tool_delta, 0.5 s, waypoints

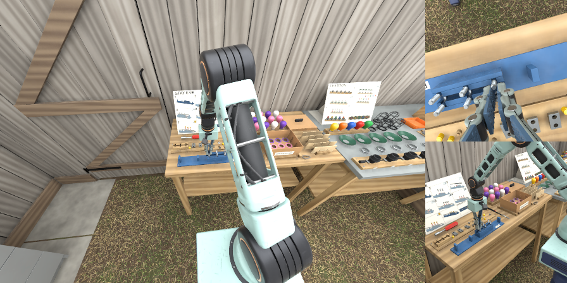R -22 644 531, 0 100 1, -100 0 -10, 6. Base. Camera 725, 0 73 69, 100 0 0

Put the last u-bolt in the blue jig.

R500500503500500500511 B500500500
